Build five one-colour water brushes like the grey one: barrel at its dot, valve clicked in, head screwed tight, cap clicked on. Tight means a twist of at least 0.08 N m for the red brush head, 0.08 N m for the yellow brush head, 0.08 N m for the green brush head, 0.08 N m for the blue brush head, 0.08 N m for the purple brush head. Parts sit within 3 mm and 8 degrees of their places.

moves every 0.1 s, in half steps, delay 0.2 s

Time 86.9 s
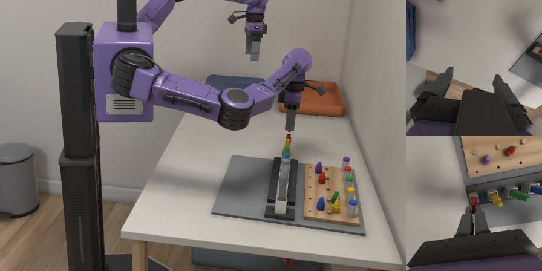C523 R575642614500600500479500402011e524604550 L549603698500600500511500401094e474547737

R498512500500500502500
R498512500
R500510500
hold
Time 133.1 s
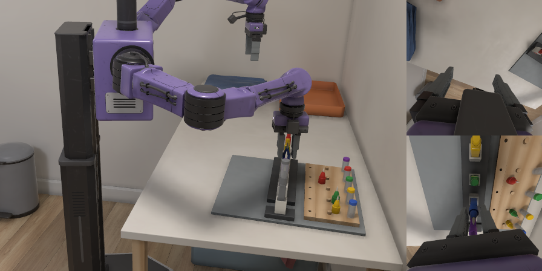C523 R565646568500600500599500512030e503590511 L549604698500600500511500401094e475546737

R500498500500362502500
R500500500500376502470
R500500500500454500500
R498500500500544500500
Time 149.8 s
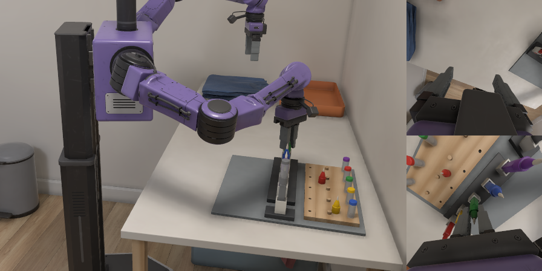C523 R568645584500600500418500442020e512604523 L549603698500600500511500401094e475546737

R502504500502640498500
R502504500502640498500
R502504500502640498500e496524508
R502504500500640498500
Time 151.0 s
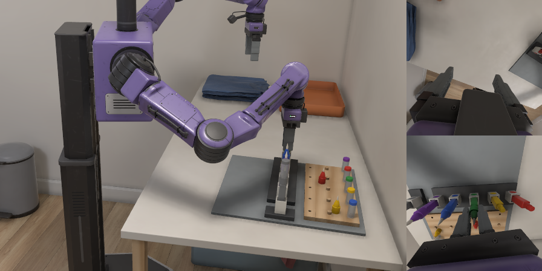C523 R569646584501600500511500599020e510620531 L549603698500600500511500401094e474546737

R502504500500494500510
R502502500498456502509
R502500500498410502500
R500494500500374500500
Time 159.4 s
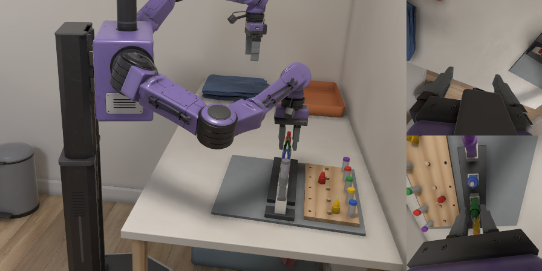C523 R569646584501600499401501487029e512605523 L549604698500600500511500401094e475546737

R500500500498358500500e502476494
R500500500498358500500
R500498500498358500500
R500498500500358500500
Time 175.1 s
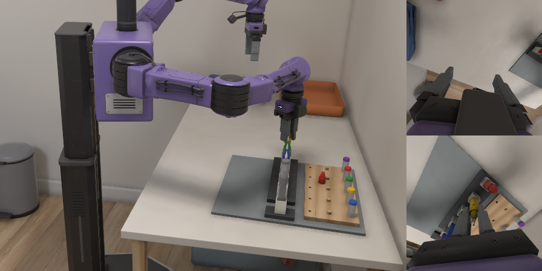C523 R571645599502600500586499552020e519589532 L549603698500600500511500401094e474546737

R500504500502646500500
R500504500502646500500
R498504500502646500500e498532502
R500504500502646502500
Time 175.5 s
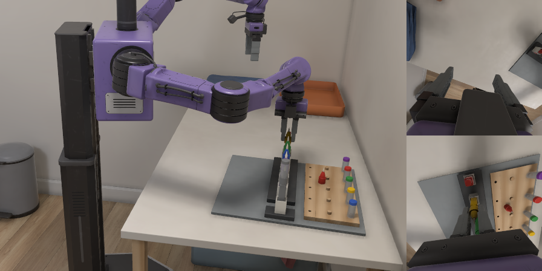C523 R571645599501600500595499468020e519594533 L549603698500600500511500401094e475546737

R500504500502646502500
R500504500502648502500e498534508
R498504500502648502500
R498504500502648502500
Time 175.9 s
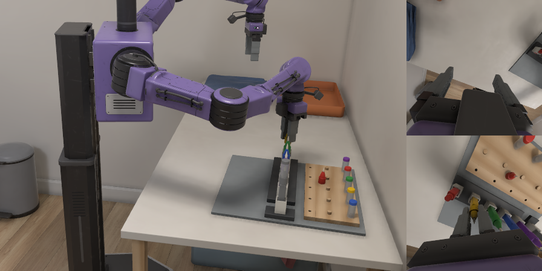C523 R571645599501600500536500407020e519598533 L549603698500600500511500401094e474546737

R500504500502646502500
R500504502502646502500e496536512
R500504502502646502500
R500504502502646500500
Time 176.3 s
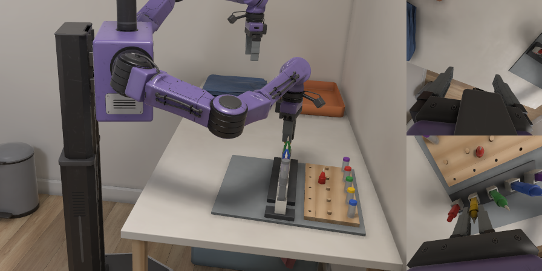C523 R571645599501600501450501413020e518604534 L549603698500600500511500401094e474546737

R500504500502646500500
R500504500502646500500e492540516
R500504500502646502500e494532514
R500504500502646502500e496520510
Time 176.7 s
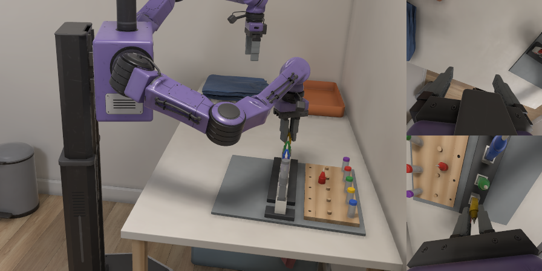C523 R571646599501600501400502493020e517611537 L549603698500600500511500401094e474546737

R500504500502648502500
R500504500502648500500
R500504500502648500500
R500504500502638500500
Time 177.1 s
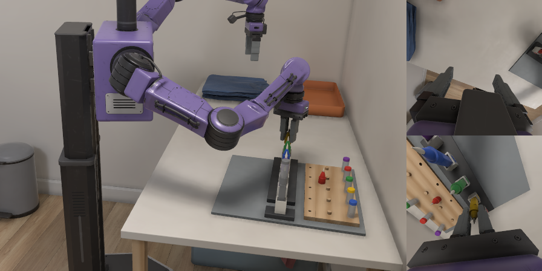C523 R571646599501600501424500565020e517614538 L549603698500600500511500401094e474546737

R500504500502598502500
hold
hold
R500504502500502500500
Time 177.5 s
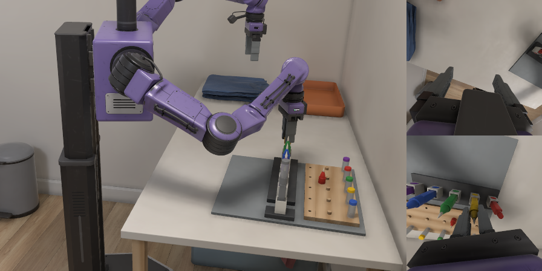C523 R571646599502600501487500599020e516619541 L549603698500600500511500401094e475546737

hold
hold
R500502500498454500510
R500500500498406500509
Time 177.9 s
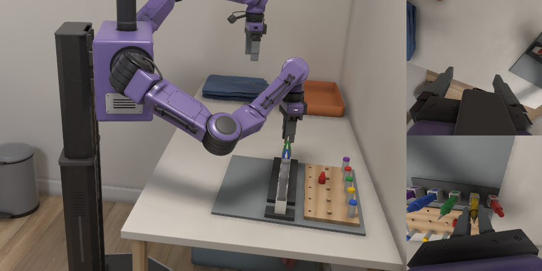C523 R571646599502600500490500599020e516619541 L549603698500600500511500401094e475546737

R500500500498368500500
R500500500498360500500
R500500500498360500500
R500498500498362500500
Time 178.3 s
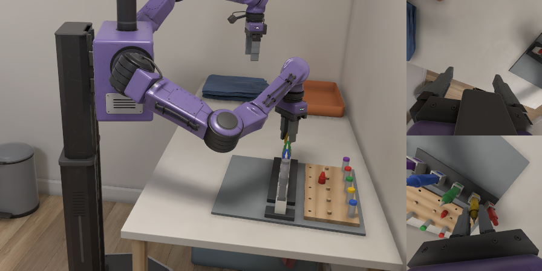C523 R571646599501600500432501573029e517615539 L549604698500600500511500401094e474546737

R498498500498362500500
R498498500498362500500
R500500500500362500500
R500500500500362500500
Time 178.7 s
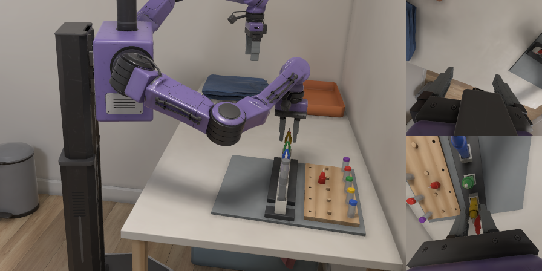C523 R571646599501600500400501499029e518608536 L549603698500600500511500401094e474546737

R500500498500362500500
R500498500498360500500e502476492
R500498500498360500500
R500500500498362500500
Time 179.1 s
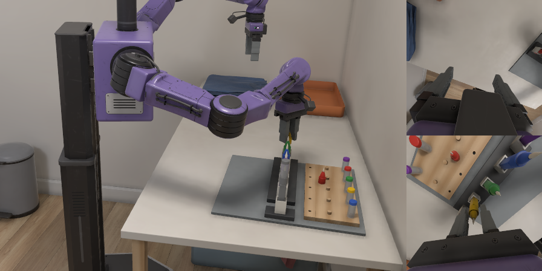C523 R571646599501600500426501432029e518604534 L549603698500600500511500401094e474546737

R500500500500362498500
R500500500500362498500
R500500500500360500500
R500498500498362500500
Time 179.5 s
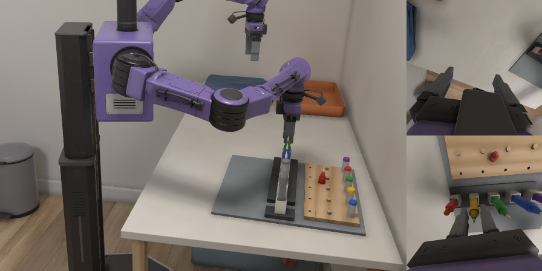C523 R571646599501600500511500401029e519598533 L549603698500600500511500401094e474546737

R500498500498362500500e502480500
R500498500498362498500
R500500498498360500500
R500500498500360500500
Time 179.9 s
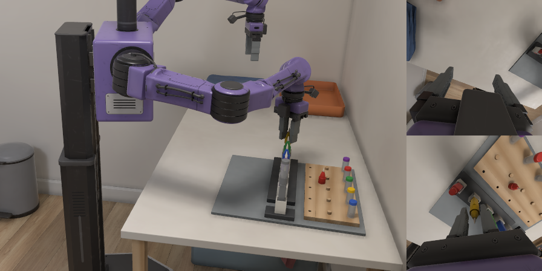C523 R571646599501600500581499442029e519594533 L549603698500600500511500401094e474546737

R500500500500362500500
R500500500500362500500
R500500500498362498500e500480500
R500500500498360500500
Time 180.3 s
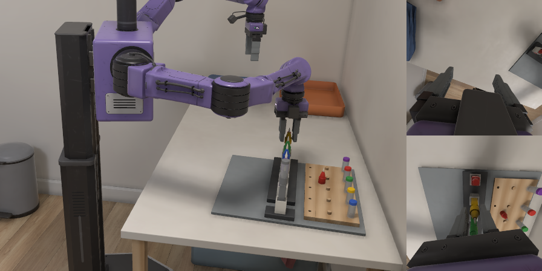C523 R571646599501600501599499511029e519590532 L549604698500600500511500401094e474546737

R498500500498360500500
R500498500498360500500
R500500500498362500500e500484502
R500500500498378500471
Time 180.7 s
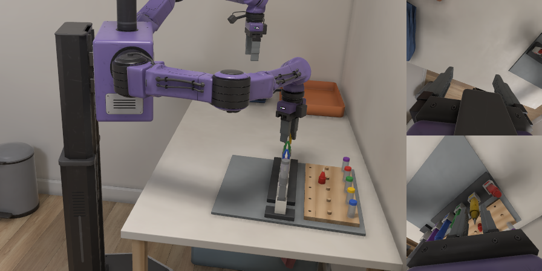C523 R571646599501600500558499582029e519586532 L549603698500600500511500401094e474546737

R500500500500454500500
R500500500502544500500
R500500500502612500500
R500500500502636500500e502522500
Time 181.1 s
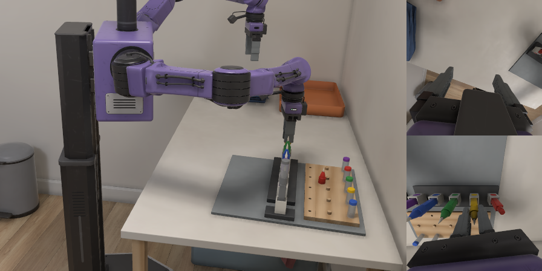C523 R571646599501600500513499599020e519584533 L549603698500600500511500401094e474546737

R500500500502638500500
R500500500502638500500
R500500500502640500500
R500500500502640500500e498526498
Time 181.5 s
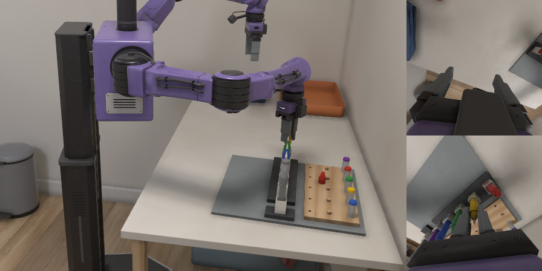C523 R571646599501600500575499567020e519586533 L549603698500600500511500401094e475546737

R500500500502640500500
R500500500502638500500
R500500500502638500500
R500500500502638500500
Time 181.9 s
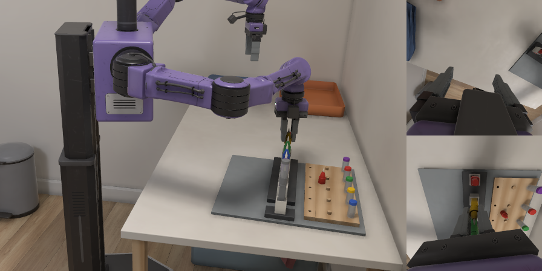C523 R571646599501600500599499489020e519590532 L549604698500600500511500401094e474546737

R500502500502640500500e500528504
R500500500502640500500
R500502500502640500500
R500500500502638500500
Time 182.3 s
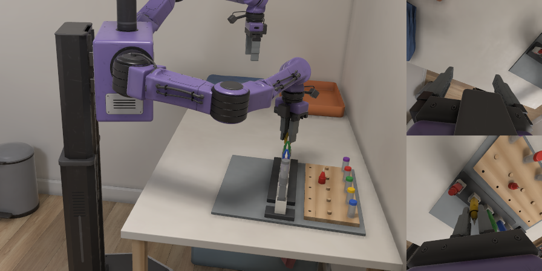C523 R571646599501600500558500419020e519594532 L549603698500600500511500401094e474546737

R498500500502638500500e500530508
R498500500502638500500
R500502500502640502500
R500502500502640502500
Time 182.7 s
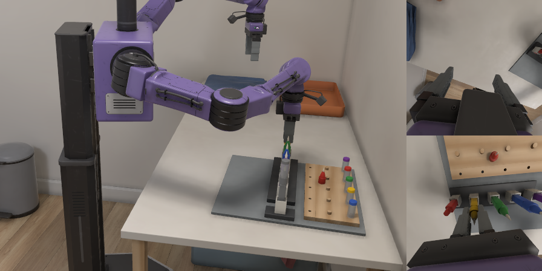C523 R571646599501600501479501402020e519599533 L549604698500600500511500401094e474546737

R500500500500640502500
R500500500500638500500e496534512
R500500502500638500500
R498502502502638500500
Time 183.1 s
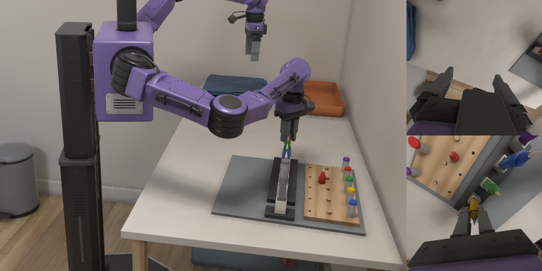C523 R571646599501600500408501460020e518605535 L549603698500600500511500401094e474546737

R500500500502640500500
R500500500502640500500
R500500500502638500500
R500500500502638500500
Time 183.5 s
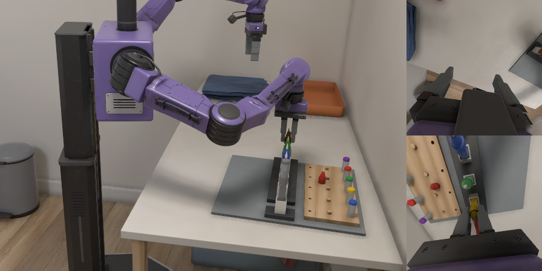C523 R571646599501600500405501532020e518610536 L549603698500600500511500401094e475546737

R500502500502638500500
R500500500502632500500
R500500500502592500500
R500500500500548500500
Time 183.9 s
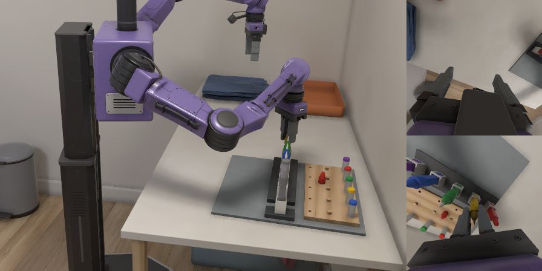C523 R571646599501600500460500592020e517615539 L549603698500600500511500401094e475546737

hold
R500500500500502500500
hold
R500500500500492500510
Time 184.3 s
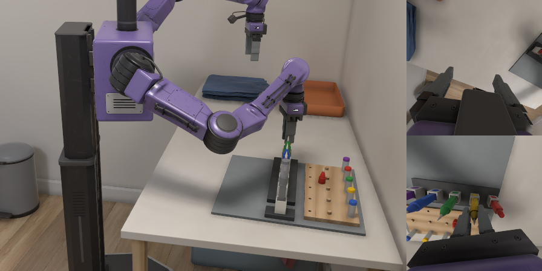C523 R571646599501600500490500599020e516617541 L549603698500600500511500401094e475546737

R500500500500452500509
R500500500500408498500
R500500500500374498500
R500498500500364498500e506474484
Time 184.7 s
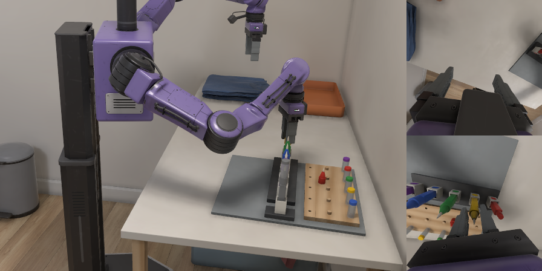C523 R571646599501600500476500597029e516617540 L549604698500600500511500401094e475546737

R498500500498362500500
R500500500498362500500
R500500500498362500500
R500498500498362500500
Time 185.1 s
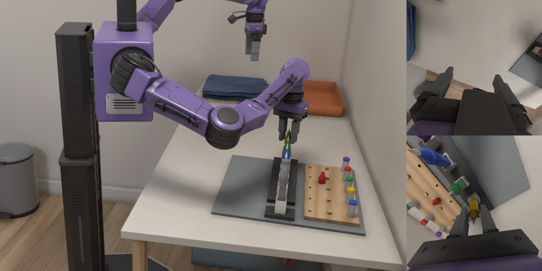C523 R571646599501600501408501540029e517611537 L549604698500600500511500401094e474546737

R498498500498360498500
R500500498498360498500e502476490
R500500500498362498500
R500500500498362500500
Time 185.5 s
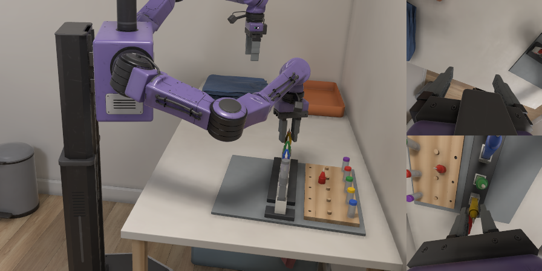C523 R571646599501600500409501458029e518605534 L549603698500600500511500401094e474546737

R500500500498362500500
R500498500498360500500
R500498500500362500500
R500498500500362500500
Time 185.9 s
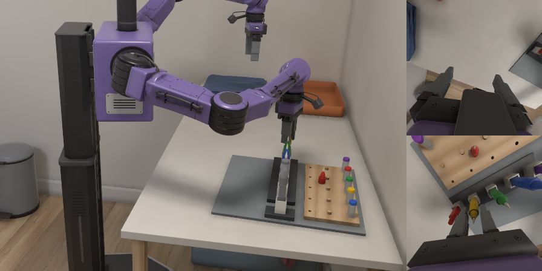C523 R571646599501600500470500405029e519600533 L549604698500600500511500401094e474546737

R500500500500362500500e500476494
R500500500498360498500
R500500500498360498500
R500500500498362498500e500476496
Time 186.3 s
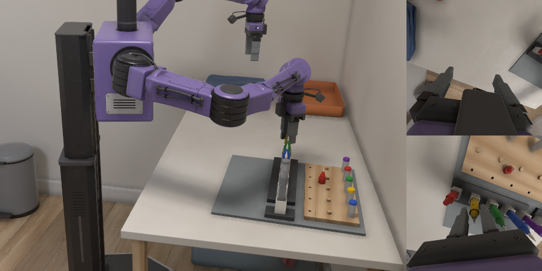C523 R571646599501600501541500409029e519596533 L549603698500600500511500401094e474546737

R500500500498362500500
R500500500498362500500
R500498500498360500500e500482500
R500498500498360500500
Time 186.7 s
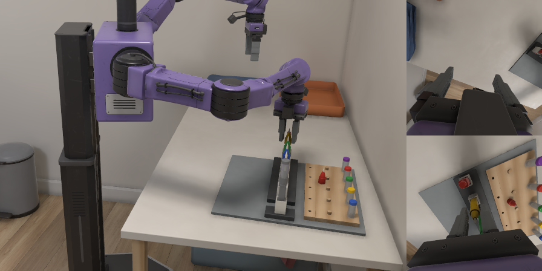C523 R571646599501600500598499480029e519591532 L549604698500600500511500401094e474546737

R498500500498360500500
R500500498498362500500
R500500500500362500500
R500498500500362500500e498484498
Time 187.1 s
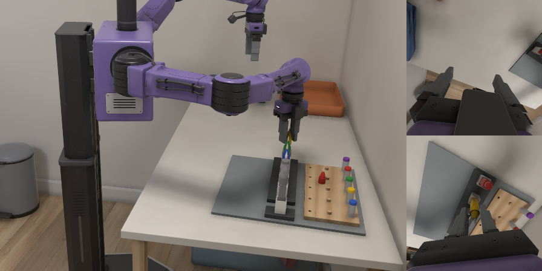C523 R571646599501600500586499551029e519588532 L549603698500600500511500401094e475546737

R500500500498362500500
R500500500498376498471
R500500500498456500500
R500500500500548500500
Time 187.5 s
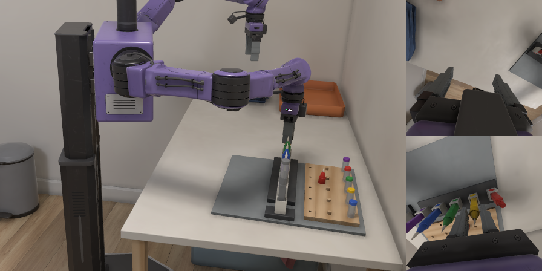C523 R571646599501600500511499599021e519584533 L549604698500600500511500401094e474546737

R500500500502620500500e502520500
R500500500502644500500
R500500500502648500500
R500500500502646500500
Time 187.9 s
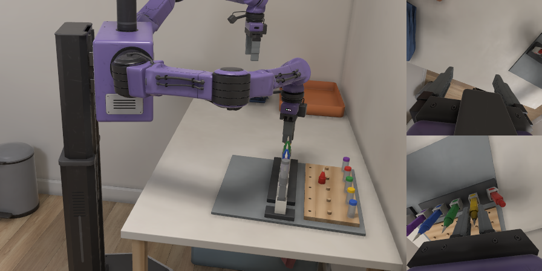C523 R571646599501600500544499590021e519584533 L549603698500600500511500401094e474546737

R500500500502646500500e498526496 Le500500500
R500500500502646500500
R500500500504648500500
R500500500504648500500
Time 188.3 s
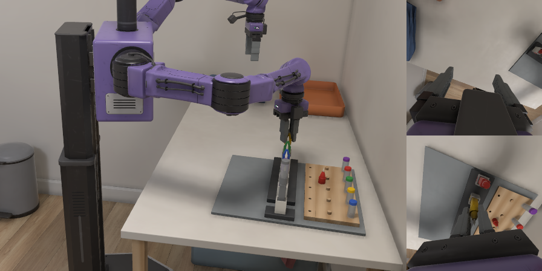C523 R571646599501600500597499523021e519588532 L549604698500600500511500401094e474546737

R500500500502648500500
R500500500502646500500e500530504
R500500500502646500500
R498502500502646500500
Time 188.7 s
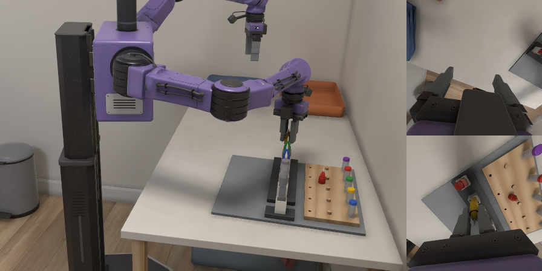C523 R571646599501600500579499439021e519592532 L549603698500600500511500401094e474546737

R498502500502648500500
R500502500502648502500
R500500500502648502500e498534508
R500500500502646502500
